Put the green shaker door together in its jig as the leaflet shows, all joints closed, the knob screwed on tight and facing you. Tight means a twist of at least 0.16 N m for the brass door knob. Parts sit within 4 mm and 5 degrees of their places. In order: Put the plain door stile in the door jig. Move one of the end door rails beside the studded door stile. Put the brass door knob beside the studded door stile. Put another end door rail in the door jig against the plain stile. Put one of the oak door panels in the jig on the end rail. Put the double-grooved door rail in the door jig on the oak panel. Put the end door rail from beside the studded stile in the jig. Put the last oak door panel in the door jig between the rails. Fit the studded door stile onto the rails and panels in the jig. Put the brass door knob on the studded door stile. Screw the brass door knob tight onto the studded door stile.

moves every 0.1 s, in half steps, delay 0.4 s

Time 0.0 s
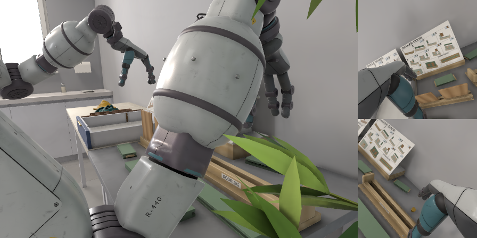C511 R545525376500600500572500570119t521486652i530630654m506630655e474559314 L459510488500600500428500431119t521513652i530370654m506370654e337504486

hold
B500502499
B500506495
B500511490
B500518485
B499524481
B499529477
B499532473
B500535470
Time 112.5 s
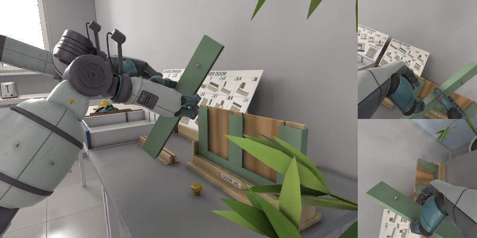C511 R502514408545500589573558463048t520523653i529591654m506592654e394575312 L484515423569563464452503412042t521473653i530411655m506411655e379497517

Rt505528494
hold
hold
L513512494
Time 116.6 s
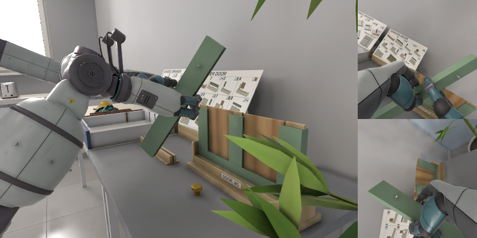C511 R502514408545500589573558463058t522519653i529597655m506597655e394575312 L494523415572557461453499412014t522460653i531426655m506425654e385505509

R481500464
R475504445493500492500t500502500
R480512437482502480500t500501500i501499500m500499500e463490415
R491522442467504466500e464484404 L507494496506504505500
R502532451457504454500i500499500e463482409 L522490491514510513500
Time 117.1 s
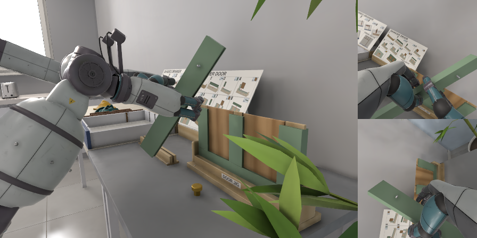C511 R502514407545500589573558463072t522512653i529605655m506604654e394575312 L494523415572557461453499412014t522460653i531426655m506425654e385505509

R510540457449504448500e459482418 L544486487524518524500
R513544461444504445500e460482428 L561482480535526534500
R515540460441504448500e470476434 L576470476541532540500
R513542459439504455500e486472431 L579470471546534545500
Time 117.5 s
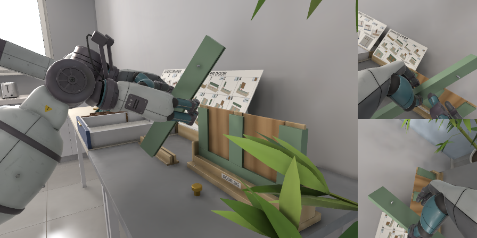C511 R498516396547505588578544456071t522513653i530604655m506604655e387573297 L494523415571558461452499412014t522460653i531426655m506425654e386504509

R513538459435502465500 L585468471546536545500
R513540461430500475500 L590472474547536547500
R515534466425500485500e567438409 L601472483544534543500e586400402
R516530468423500493500e592426415 L608474493540530538500e577414394
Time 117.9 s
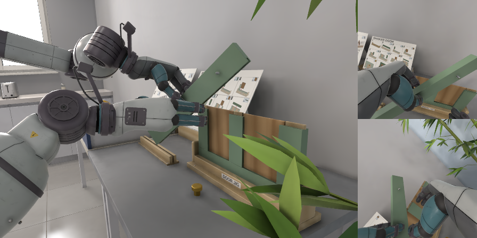C511 R500525387554520582584494446070t522513653i530604655m506604655e381569281 L505521412551579466438506422014t521460653i531426655m506425654e399489505

R514528471423502502500e604426430 L601480504531524528500e561440403
R513530473423504508500e605432453 L579490508520516519500e543468425
R512528478425504507500e601444477 L549492511510508507500
R511526480428504509500e588456495 L521494508504504501500
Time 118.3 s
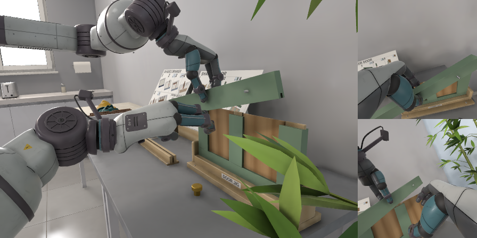C511 R503534379560545566579454459070t522513653i530604655m506604655e386560265 L522516408516598487419505441014t522460653i531426655m506425654e418467488

R508524483440504507500e569472507
R507514488454504505500 L499496502
R504512491470502505500
R503504495
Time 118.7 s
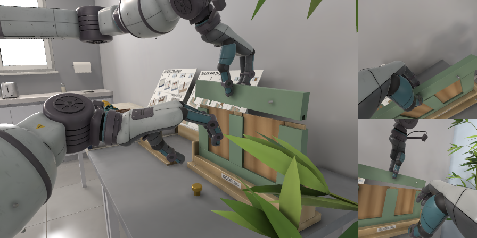C511 R506540373561570537579441482070t522513653i530604655m506604655e406547255 L537514409499600501412500452014t522460653i531426655m506425654e427458472

hold
R498500501 Lt504477492m501508496
hold
hold
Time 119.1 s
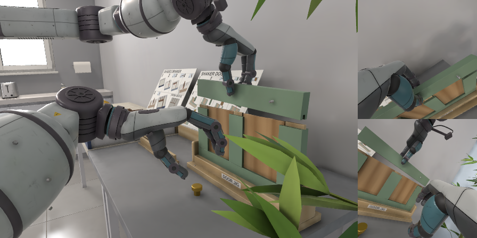C511 R508546368558581505581442504070t522513653i530604655m506604655e417544257 L538514410499600502412500453014t522460653i531426655m506425654e427458472

hold
hold
L500502500
L498504501499500498500
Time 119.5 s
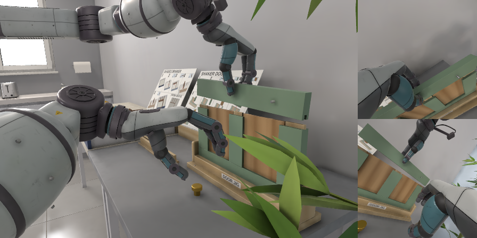C511 R508546368558582504581442505070t522513653i530604655m506604655e417543257 L538513410499600503412501453014t522460653i531426655m506426654e427458472

L498508501499500496500
L499508502
L499510502497500497500
L499510502497500497500
L499512502
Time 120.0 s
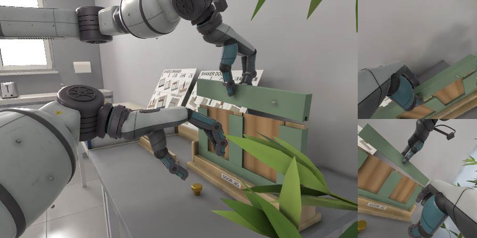C511 R508546368558582504581442505070t522513653i530604655m506604655e417543257 L538514410500600503412501453014t523460653i531426655m506426654e427459472

L501510502499500498500
L500510500
L500510500
L498510501
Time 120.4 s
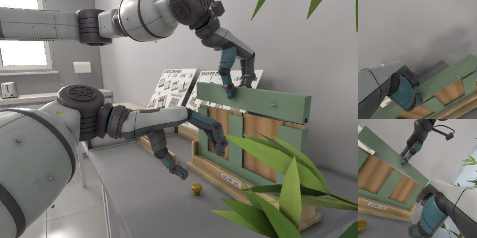C511 R508546368558582504581442505070t522513653i530604655m506604655e417543257 L538516410502600501412502453014t523460653i531426655m506426654e426461474

L498510501498500499500
L498512501495500497500
L500510500
L500506500
